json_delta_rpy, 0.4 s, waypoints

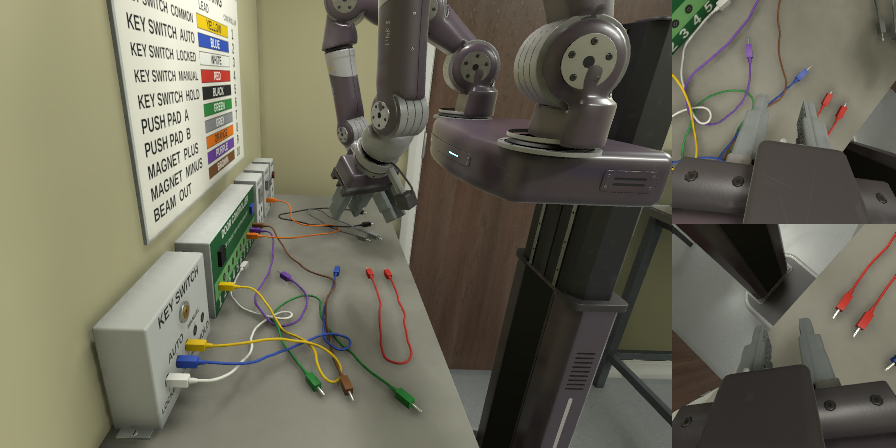R 204 -135 115, -47 36 -81, 63 78 -1, 30. L 330 58 191, 28 -51 -81, -87 -50 1, 31. Base. Camera 360 727 419, -2 -93 -36, -100 1 4

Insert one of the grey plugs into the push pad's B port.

{"right": {"position": {"x": 0.8, "y": -2.9, "z": -0.7}, "rotation": {"roll": 0.1, "pitch": 0.0, "yaw": -0.1}}, "left": {"position": {"x": 0.7, "y": -3.1, "z": 0.0}, "rotation": {"roll": 0.2, "pitch": 0.1, "yaw": 0.0}}, "base": {"forward": 24.8, "left": -71.9, "turn_left": 0.0}}
